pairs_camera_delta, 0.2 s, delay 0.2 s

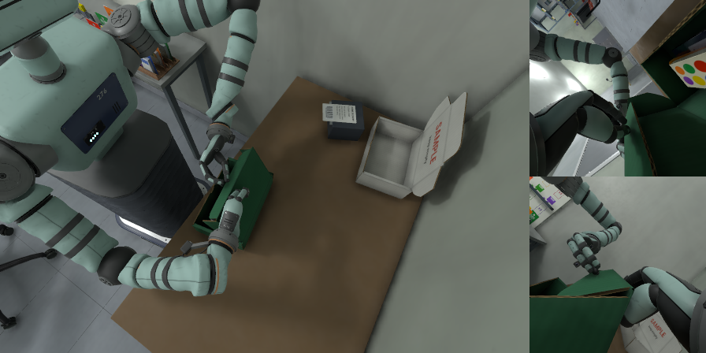R -60 62 659, 21 -21 95, 27 -93 -26, 20, tips 11 23 104, 18 55 105, 4 56 105. L -106 8 673, 54 80 -25, 83 -47 29, 2, tips 14 -33 104, 17 -48 105, 3 -48 105. Base. Camera 1574, 1 -43 -90

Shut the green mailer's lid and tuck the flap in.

R: position x=-27 y=-5 z=+17 rotation rx=+5.1 ry=+4.1 rz=+4.3 grip=+1 thumb thumb_x=+3 thumb_y=+0 thumb_z=+0 index index_x=+0 index_y=+0 index_z=+0 middle middle_x=+0 middle_y=+0 middle_z=+0 | L: position x=-31 y=+4 z=+38 rotation rx=-1.9 ry=-2.8 rz=+1.2 grip=+6 thumb thumb_x=+1 thumb_y=+6 thumb_z=+1 index index_x=+0 index_y=+0 index_z=+0 middle middle_x=+0 middle_y=+0 middle_z=+0 | base forward=+0 left=+0 turn_left=+0.0
